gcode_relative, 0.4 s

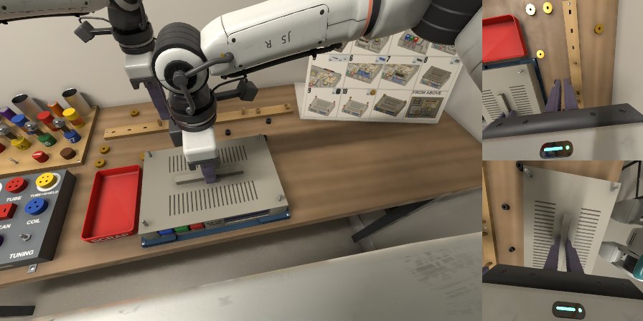R 387 14 73, 0 0 -100, -100 -3 0, 15. L 576 111 96, 0 0 -100, 100 3 0, 8. Base. Head -10 55. Camera 141 -12 463, 56 -10 -82, -17 -99 0

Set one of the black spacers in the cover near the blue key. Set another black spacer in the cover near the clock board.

T1 G91 G1 X-0.1 Y0.1 Z1.5 A0.0 B0.0 C0.0 S26.4
T2 G91 G1 X0.0 Y0.0 Z0.0 A0.0 B0.0 C0.0 S8.8
